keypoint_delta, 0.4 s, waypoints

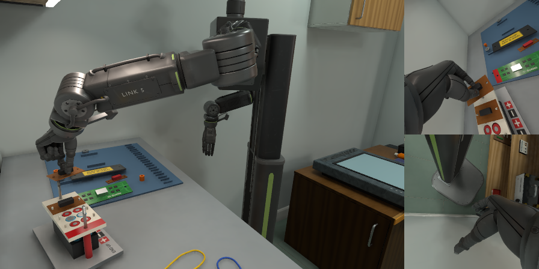R 64 481 1300, 1 80 60, -6 60 -80, 81, tips 13 -10 103, 18 89 104, 3 90 105, -11 90 102, -24 88 86. L -299 273 564, 0 100 0, 83 0 -56, 1, tips 12 -30 105, 13 -50 106, 5 -38 53, -8 -35 48, -18 -34 44. Base. Camera 1285, 1 31 95, 100 -3 0

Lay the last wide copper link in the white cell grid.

R500500501500501500499500500t500500500 L544534428494500500506500500t501486495i502513496m500500500r500500500l501501501 B500500500
